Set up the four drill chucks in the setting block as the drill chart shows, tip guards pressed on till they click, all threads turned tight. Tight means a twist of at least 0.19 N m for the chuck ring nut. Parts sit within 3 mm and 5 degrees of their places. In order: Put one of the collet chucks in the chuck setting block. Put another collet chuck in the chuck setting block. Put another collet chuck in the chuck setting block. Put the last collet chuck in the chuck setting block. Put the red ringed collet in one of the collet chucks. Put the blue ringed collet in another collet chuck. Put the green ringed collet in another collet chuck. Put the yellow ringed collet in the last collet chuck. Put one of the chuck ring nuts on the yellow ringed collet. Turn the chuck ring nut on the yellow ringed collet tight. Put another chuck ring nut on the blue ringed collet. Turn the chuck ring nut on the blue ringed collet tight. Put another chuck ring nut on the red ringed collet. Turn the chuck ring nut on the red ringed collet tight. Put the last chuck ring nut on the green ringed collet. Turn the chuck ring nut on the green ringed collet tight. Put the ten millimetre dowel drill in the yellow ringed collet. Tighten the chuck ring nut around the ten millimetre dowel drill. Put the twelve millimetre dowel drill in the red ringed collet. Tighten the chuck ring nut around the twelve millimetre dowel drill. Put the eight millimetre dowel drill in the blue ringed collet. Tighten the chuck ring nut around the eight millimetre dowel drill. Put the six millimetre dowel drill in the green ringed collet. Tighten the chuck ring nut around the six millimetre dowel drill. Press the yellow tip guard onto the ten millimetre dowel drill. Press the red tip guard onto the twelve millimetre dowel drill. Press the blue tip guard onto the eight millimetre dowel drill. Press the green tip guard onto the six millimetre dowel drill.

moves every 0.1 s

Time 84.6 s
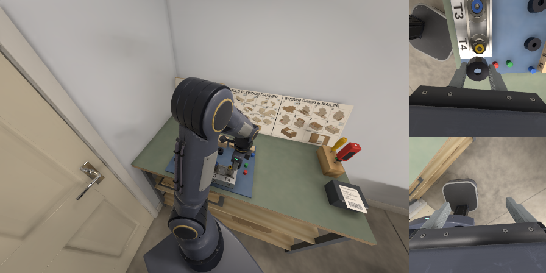C545 R630602233500600500559500420110e573537179 L543645343500600500537500593041e502534301 E554545

L490495504500448500500
L490496504500448500500
L490498504500448500500
L491502504500451500500
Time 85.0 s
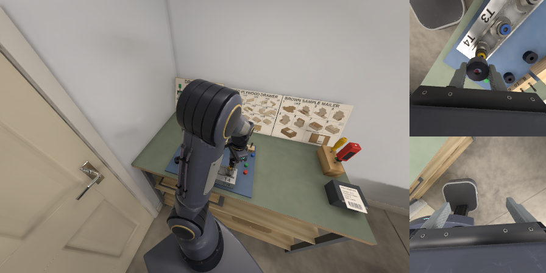C545 R630602233500600500559500420110e574537179 L540644345500600500472500596041e505534297 E554545

L492507504500454500500e530504487
L494512503500469500500e533507490
L497515501501485500500e525507498
L498512500
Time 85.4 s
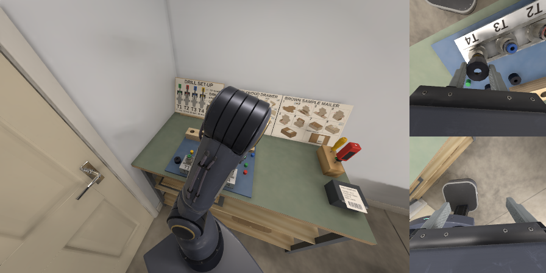C545 R630602233500600500559500420110e573537179 L537650346500600500431500572041e517536293 E554545

L498506500
hold
hold
L500499499
hold
